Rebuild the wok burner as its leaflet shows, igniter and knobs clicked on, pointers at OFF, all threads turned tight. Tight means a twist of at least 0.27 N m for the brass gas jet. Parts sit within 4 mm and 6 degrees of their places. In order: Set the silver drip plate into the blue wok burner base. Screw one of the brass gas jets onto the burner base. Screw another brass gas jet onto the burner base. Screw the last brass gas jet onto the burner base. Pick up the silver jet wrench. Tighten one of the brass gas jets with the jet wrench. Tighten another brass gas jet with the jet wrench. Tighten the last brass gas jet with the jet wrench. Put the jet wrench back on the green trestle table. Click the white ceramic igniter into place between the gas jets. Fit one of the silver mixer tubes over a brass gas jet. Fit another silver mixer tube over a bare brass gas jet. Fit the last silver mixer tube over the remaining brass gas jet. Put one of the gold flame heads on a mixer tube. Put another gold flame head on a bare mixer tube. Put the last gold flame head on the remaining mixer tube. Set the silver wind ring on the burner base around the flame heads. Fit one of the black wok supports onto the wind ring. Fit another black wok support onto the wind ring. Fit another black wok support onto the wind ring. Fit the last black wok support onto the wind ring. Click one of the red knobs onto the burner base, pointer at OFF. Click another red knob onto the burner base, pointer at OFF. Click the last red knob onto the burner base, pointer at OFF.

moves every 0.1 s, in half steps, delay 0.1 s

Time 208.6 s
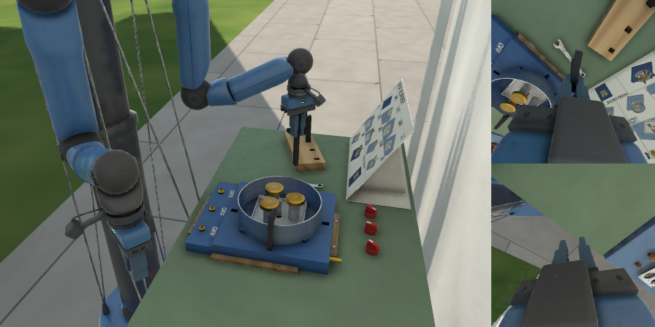C531 R443648396500600499559499419024e400612460 L531647535501600499596499528011e455612543

L405498449502582499500
L404498452502582499500
L403498455500582500500
L404500457499582498500
L409500457499578498500
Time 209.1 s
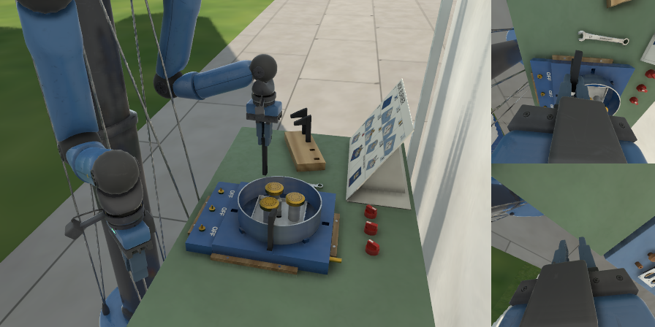C531 R443648396500600500559499419024e400612460 L505646522503600500587498452011e434606558

L411500457499576498500
L418500454498574496500
L426502450496570497500
L437502442497566499500
L455502433497564499500
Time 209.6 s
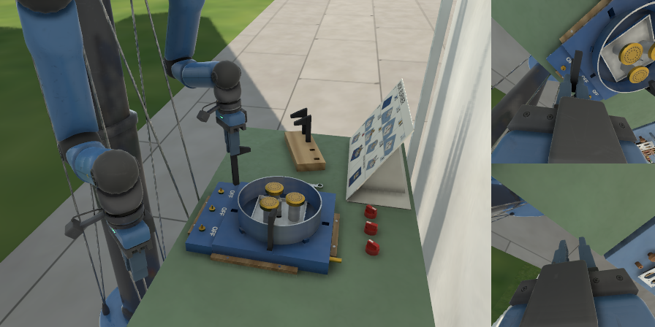C531 R443648396500600499559499419024e400612460 L485647510505600497542495409011e441601579

L480502425497562499500
L507506420497564499500
L524508427497558499500
L528510448499544498500
L520510470499530498500
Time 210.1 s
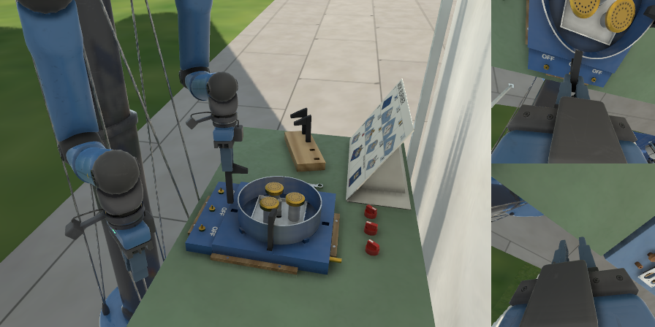C531 R443648396500600500559499419024e400612460 L484649491503600493486493401011e455608570

L510504488
hold
hold
hold
L500500500
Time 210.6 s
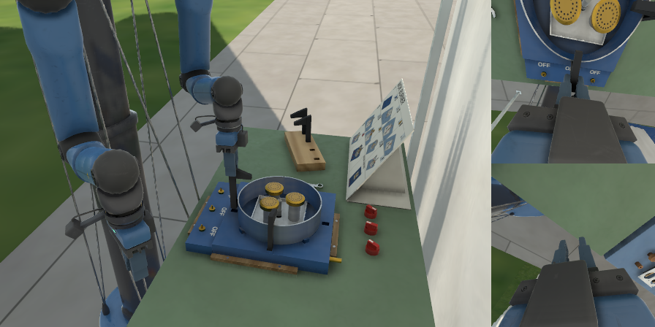C531 R443648396500600499559499419024e400612460 L486650488502600492476493403011e456609565

L500506500
L500510500
L500508500
L500506500
L497504504
